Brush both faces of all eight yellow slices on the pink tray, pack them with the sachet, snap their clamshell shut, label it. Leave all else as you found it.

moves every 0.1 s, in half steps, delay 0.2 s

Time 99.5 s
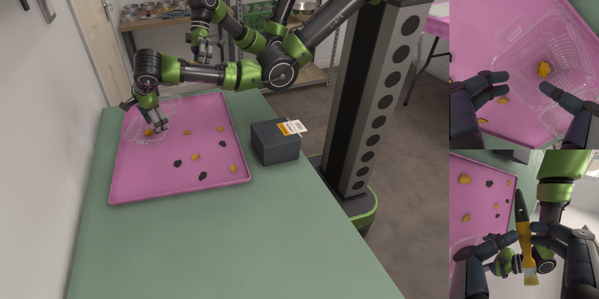C540 R481590455509539408541415468015t500484629i512516630m488516630e541607534 L442629433499600500433500574044t500531630i512470631m488471631e540591435

L615502413500478497500
L614504414499480499500
Ri500488493m500491495 L597518426499482499500
L574538446
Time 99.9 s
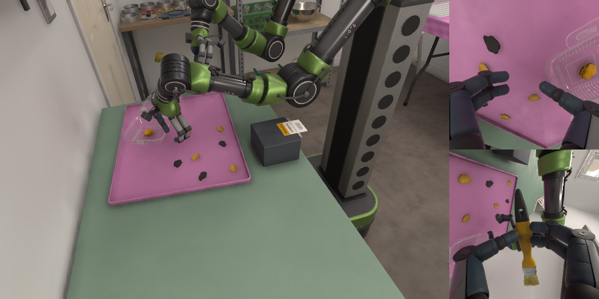C540 R481590454509539408541415468015t500484629i512516630m488516630e540607534 L460629419499600500425499566044t500531630i512470631m488471631e554601432

L545544468500492497500
L523534483
hold
hold
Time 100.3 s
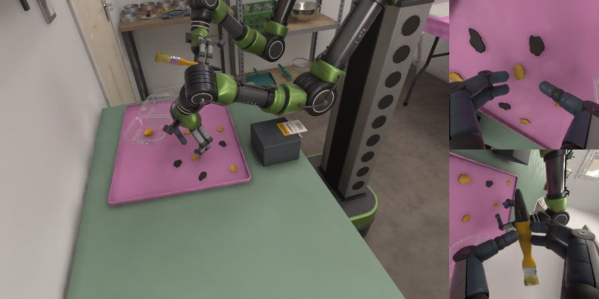C540 R481590454509539408541415468015t500484629i512516630m488516630e540607534 L471634410500600500421500561044t500531630i512470631m488471631e562605431

hold
hold
L503512500t500496500i500505500m500505500
L503526500500500503500t500495500
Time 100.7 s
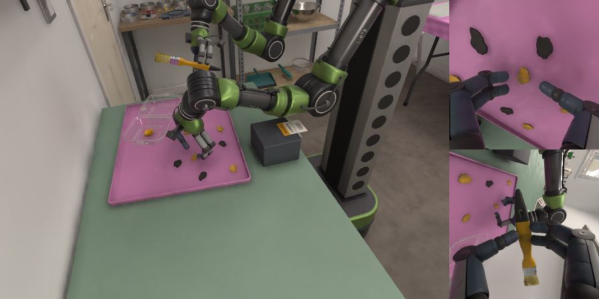C540 R481590454509539408541415468015t500484629i512516630m488516630e540607534 L472636410500600500420500560044t500531630i512470631m488471631e562605431

L503534500t500495500i500505500m500505500
L501530501t500495500i500505500m500505500
L501520501t500495500i500505500m500505500
Lt500495500i500505500m500505500
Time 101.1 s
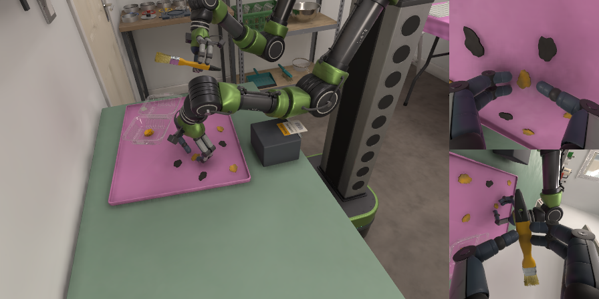C540 R481590454509539408541415468015t500484629i512516630m488516630e540607534 L472640409499600500420500560033t500526630i512476631m488476631e563606432

Lt500495501i500505500m500505500
Li500505500m500505500
Lt500496501i500505500m500505500
Lt500496501i500505500m500505500
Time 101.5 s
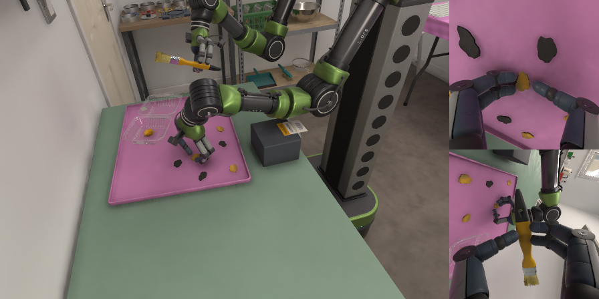C540 R481590455509539408541415468015t500484629i512516630m488516630e540607534 L471641410499600500420499561021t500520629i512482631m488482631e564606432

Lt500496501i500505500m500505500
Lt500496501i500505500m500505500
Lt500501501i500505500m500500499
Lt500499500i500501499m500501499
L504498501t500497498i500502498m500503498
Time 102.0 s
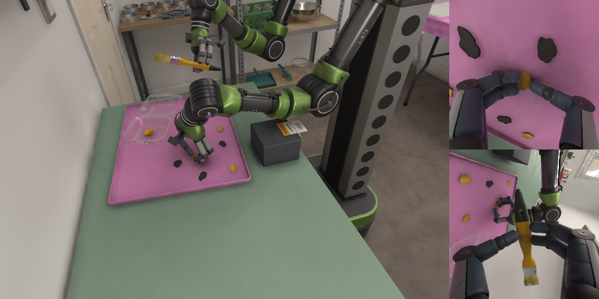C540 R481590455509539408541415468015t500484629i512516630m488516630e540607534 L471641410499600500420499560013t500516629i512487631m488486631e564606432

L501482501
L490448496500506508500
L474410490504512522500t500497499i500503498
R503498503 L452384481507522539500
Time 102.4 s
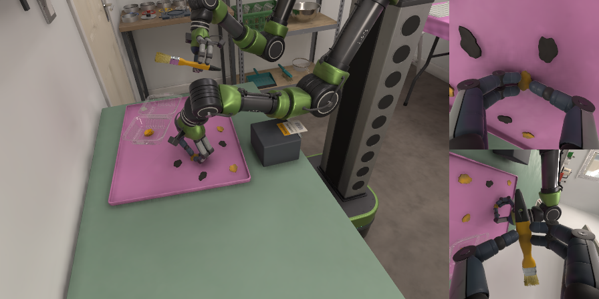C540 R481590454509539408541415468015t500484629i512516630m488516630e540607534 L472640409499600500420499561012t500516628i512487631m488487630e563606431

R504502496 L435372473512530552500
R507514454505492494500 L421370468514534562500t500495498i500504498m500504499
R510530409512484490500 L415370465516536566500
R514542372516476485500 L412370463516538569500
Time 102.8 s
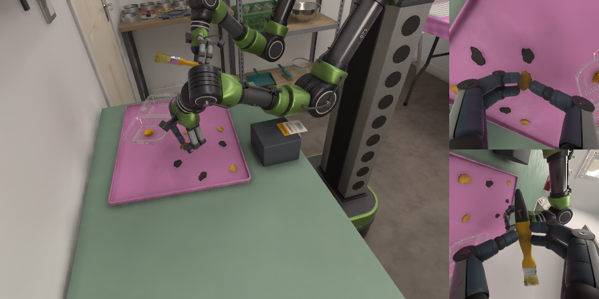C540 R481590454510539409541415468015t500484629i512516630m488516630e540607533 L463623406479598505430481569012t500516629i512487631m488487630e559603426

R519548355521474484500 L416376464514536565500
R522550352522472482500 L441408473509526549500
R522546360521474484500 L468444487506514529500
R518534400514480488500
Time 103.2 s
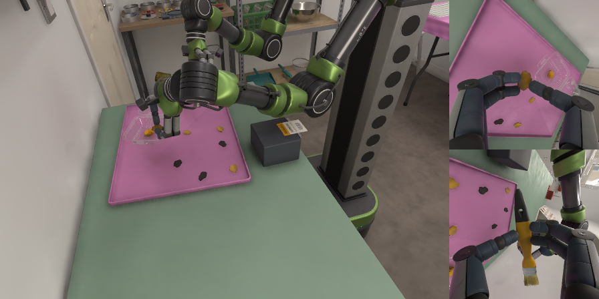C540 R483597435524546414538414465015t500484629i512516630m488516630e534599521 L449603401449584520457455578012t500516629i512487631m488487630e553596417

R513518444
hold
R503500497 L502498504
hold
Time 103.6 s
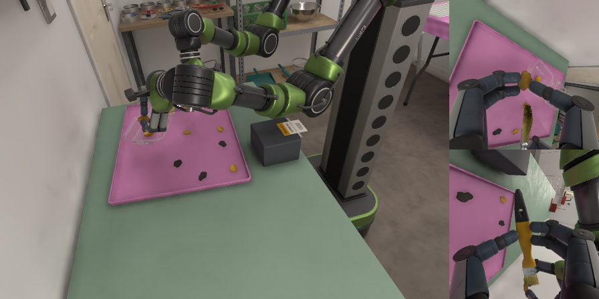C540 R486602419536550421537415463015t500484629i512516630m488516630e530592512 L446598400442578523464450579012t500516629i512487631m488487630e552595416

hold
hold
hold
hold
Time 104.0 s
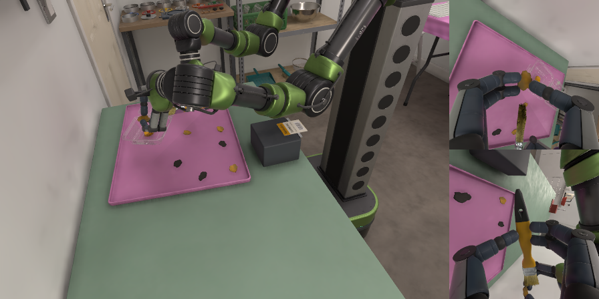C540 R486602419536550421537415462015t500484629i512516630m488516630e530592512 L446598400442578523464450579012t500516629i512487631m488487630e552595416

R502498504
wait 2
R481494494
R464490483
R458492481
R465496487
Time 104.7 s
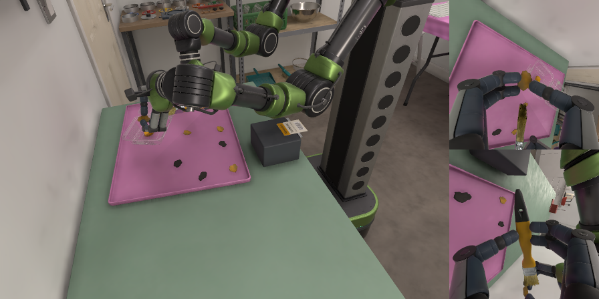C540 R485602418536550421537415462015t500484629i512516630m488516630e529591511 L446598400442578523464450579012t500516629i512487631m488487630e552595416

R474496490
R480492490
R480490487500502500500
R480488487
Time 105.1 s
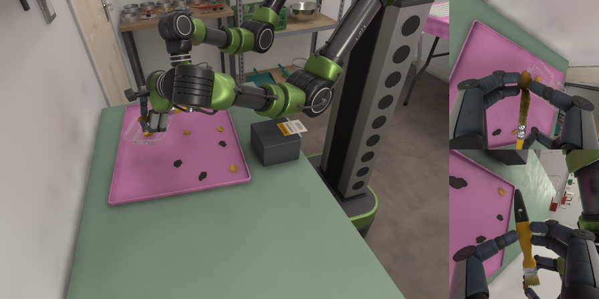C540 R479601415536550421537415463015t500484629i512516630m488516630e525586508 L446598400442578523464450579012t500516629i512487631m488487630e552595416

R478488485
R481488488
R493494496
R509502508
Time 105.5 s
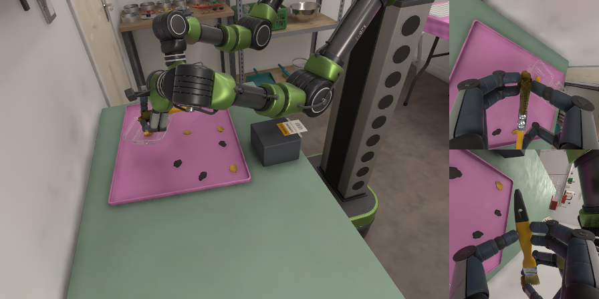C540 R475600413536550421536415462015t500484629i512516630m488516630e522582506 L446598400442578523464450579012t500516629i512487631m488487630e552595416

R518506516
R525508520
R525510520
R523510519
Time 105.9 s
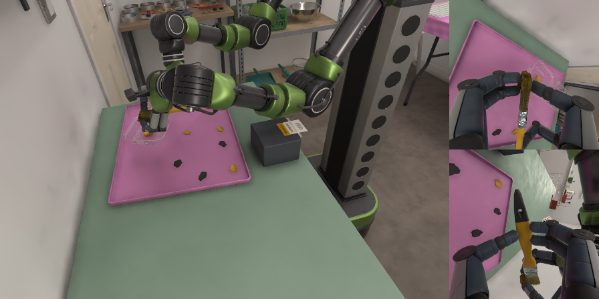C540 R476600413536550421536415462015t500484629i512516630m488516630e524584507 L446598400442578524464450579012t500516629i512487631m488487630e552595416

R510504509
R499496499
R487490491
R480486487
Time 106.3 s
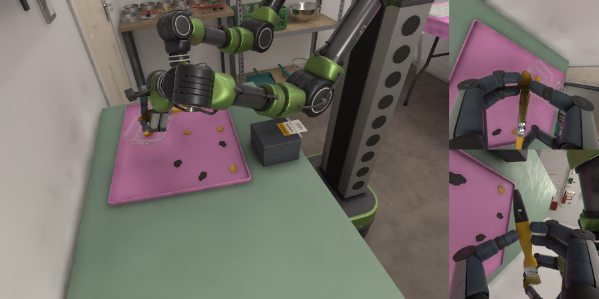C540 R479602415535550421536415462015t500484629i512516630m488516630e525587508 L446598400442578523464450579012t500516629i512487631m488487630e552595416

R478486485
R480486487
R491492495
R503500506
